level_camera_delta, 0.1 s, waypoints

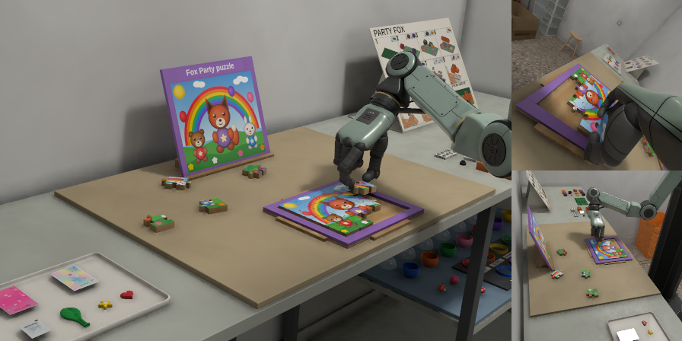R 239 545 1422, -10 99 -2, -71 -9 -70, 21, tips 22 28 129, 23 82 132, 8 54 76, -13 52 67. Base. Camera 585, 2 35 94, 100 -6 0

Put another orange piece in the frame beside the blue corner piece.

R500504500495499499485t501511496i502487494m500499501r500499501 B499500500
